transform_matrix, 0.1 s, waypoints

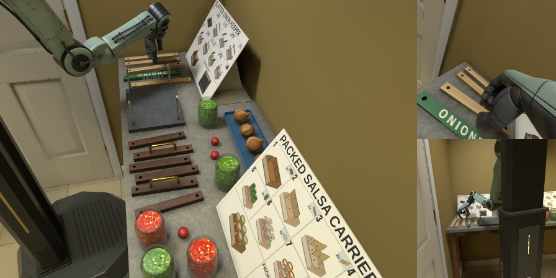R 545 250 63, 0 0 -100, 17 99 0, 31, tips 19 31 148, 30 81 150, 8 81 150, -13 48 80. Base. Camera 173 -933 711, 36 64 -68, 88 -47 2
matrix: -0.986 0.167 0.004 0.545 0.167 0.986 0.000 0.250 -0.003 0.001 -1.000 0.063; gripper: 0.031; thumb: 0.019 0.031 0.148; index: 0.030 0.081 0.150; middle: 0.008 0.081 0.150; ring: -0.013 0.048 0.080
base: 0.000 0.000 0.000

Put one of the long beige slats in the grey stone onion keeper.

matrix: -0.986 0.168 0.004 0.545 0.168 0.986 0.001 0.251 -0.004 0.002 -1.000 0.063; thumb: 0.020 0.032 0.148; index: 0.030 0.082 0.150; middle: 0.008 0.081 0.149; ring: -0.013 0.049 0.080
